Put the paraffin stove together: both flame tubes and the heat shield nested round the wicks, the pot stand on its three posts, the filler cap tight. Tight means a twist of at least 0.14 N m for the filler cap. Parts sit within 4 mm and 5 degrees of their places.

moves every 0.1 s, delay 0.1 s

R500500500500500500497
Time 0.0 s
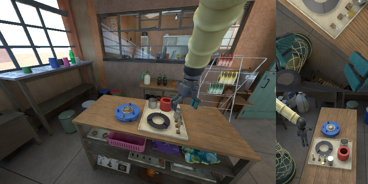C526 R563579360499600500599501512112e521459267

R502503505
R505508512500500500492
R510514523
R514519532500500500493
R516523536
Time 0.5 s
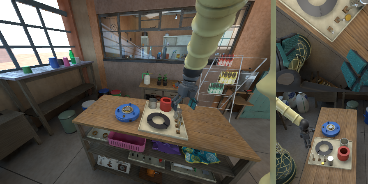C526 R567584369499600499599501512095e526461278

R516524538500500500494e515514545
R516524539e514516545
R516525540501500499495
R517525540
R517525539
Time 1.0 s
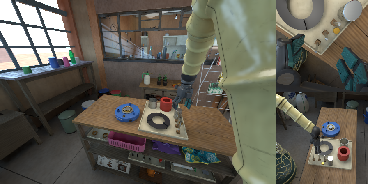C526 R575596388499600499599501512083e533468298

R517524539
R517525539501500500497
R516524537
R514522534501500499500e509524532
R511517527e505520525
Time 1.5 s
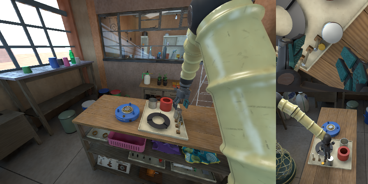C526 R584610408499600499599501512080e543480319

R506512519
R504507511
hold
hold
hold
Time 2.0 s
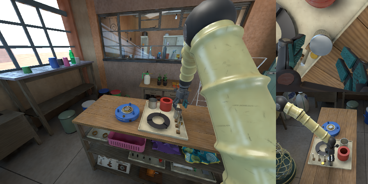C526 R587615416500600499599500512080e546487328

hold
hold
R498511500
R497523501
R499530501
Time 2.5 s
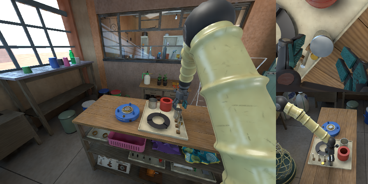C526 R587618416500600500599500512080e546487329

R500528501
R500519499
R499509499
hold
hold
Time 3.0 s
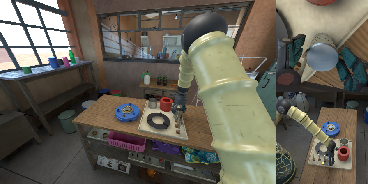C526 R587628416500600499599500512080e548492334

R500500500501500500469
hold
hold
hold
R500498500
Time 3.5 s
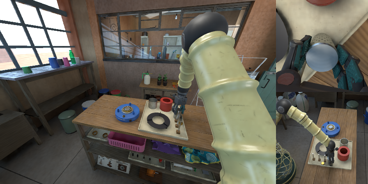C526 R587628416500600500599500512057e548492333

R500490500
R500481500e493494493
R499479500500500500490e492493492
R499482500e496494494
R500490500e499496497
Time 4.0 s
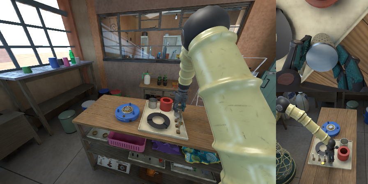C526 R587621416500600500599500512056e547490331

Re500499499
hold
hold
hold
hold
R488497501
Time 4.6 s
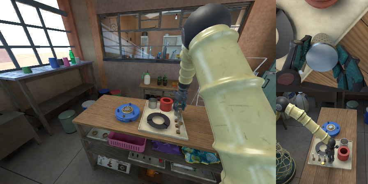C526 R587620416500600500599500512056e546489330

R475494503
R461490504
R452488505
R448488506
R447488507
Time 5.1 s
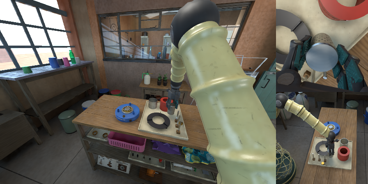C526 R569616418500600500599500512056e536488327

R446488507e465501492
R446488506e465502491
R446488506e471502491
R447488506e485498491
R446488506e496495493
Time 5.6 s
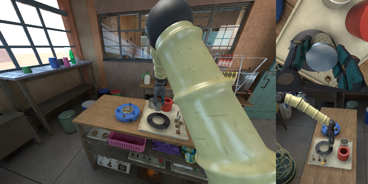C526 R537609422501600500599499512056e517488322

R447487507e499496495
R446488507e500498497
R446490507e501500500
R446494507e497503502
R445498507e495507505
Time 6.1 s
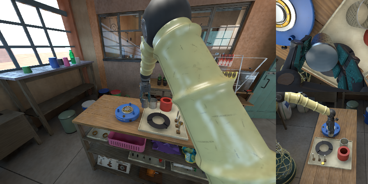C526 R511604426501600500599499512056e516487321

R445503506e494510508
R446506506e496511511
R449507506e493513512
R454507506e496514512
R464506504e497512510
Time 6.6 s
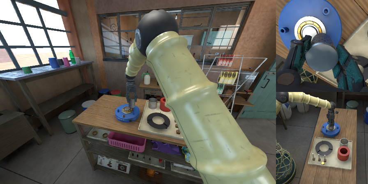C526 R482606429501600499599499512056e511493325

R476503503
R488501501
hold
hold
hold
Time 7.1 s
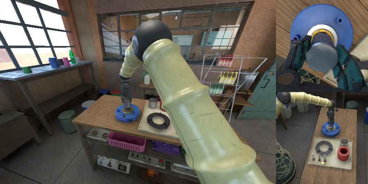C526 R473608430500600499599500512056e509498328

R500499500
hold
hold
R500499500
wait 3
R501506497501500500500
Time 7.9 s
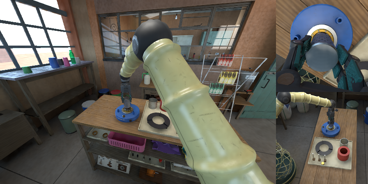C526 R473607430500600500599500512056e509497328

R502513495e506499501
R501514496501500501500e511500505
R501512499e510502506
R500510499e505503505
R499509499e501503503
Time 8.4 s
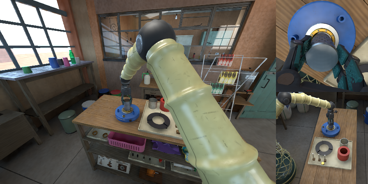C526 R474613429499600501599501512056e512498330

R499505500e499502502
R500502500e500501501
Re501500500
hold
R500500499500500500519
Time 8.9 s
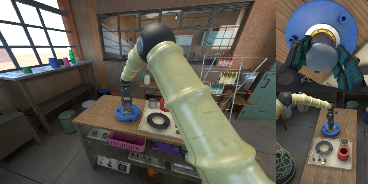C526 R474615429499600501599501512056e513499331

hold
hold
R500499500
hold
hold
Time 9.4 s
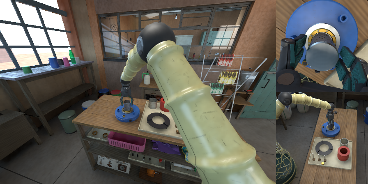C526 R474615429499600501599501512076e513499331

hold
R500489500
R501476499
R505463497500501500500
R511458495500502500497
R524463491500502500500
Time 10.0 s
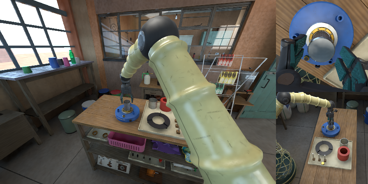C526 R475604428499600501599501511076e515492326

R537474486500503500494
R546488484500504500500
R549498482500504500500
R548504482499504500497
R548505481499505499494
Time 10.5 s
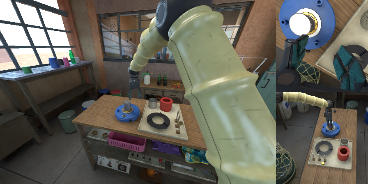C526 R494595421499600502600501506069e526482318

R549505481500505499500
R549504481500504500497
R549504482499504500500
R549505482499505499497
R548505481499505499500
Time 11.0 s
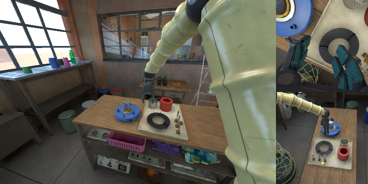C526 R521598411499600502600501497059e540474311

R548504481500504500497
R549505481500504500500
R550505482500504499496
R549505482499504499500
R548504482500505499500
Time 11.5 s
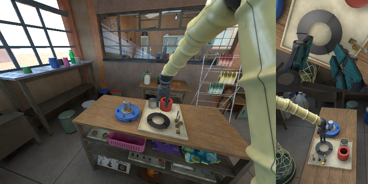C526 R550601400499600501599501488049e556469304

R548505481500505499497
R548505481500504500494
R548506482500504500500
R548509482499505501500
R543518484500504505500
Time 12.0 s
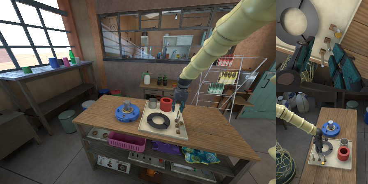C526 R576604390499600502598502480043e571468298

R536528486501503509497
R526536489502502512507
R514537494503502513500
R505529498503501510500
R500519499502500507500
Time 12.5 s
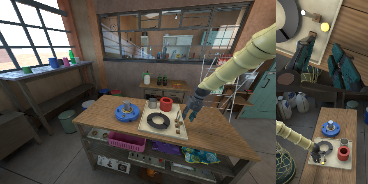C526 R590619384481598505595519475040e597475298

R498508499
R499502499500500501500
hold
hold
R500499500500500500460
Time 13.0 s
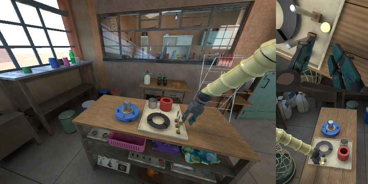C526 R591624384475597506594526476040e606480299

hold
hold
R499500500
R499501500
R496509501
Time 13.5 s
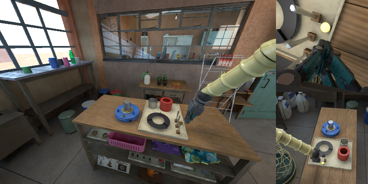C526 R591624384475597506594526476000e606480299

R493517501
R491523501
R490524502
R492521501
R495515501
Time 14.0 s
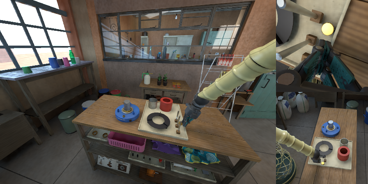C526 R587633385475597506594526476000e606484306

R496512500
R497510501
R500506508
R503502515
R504500518
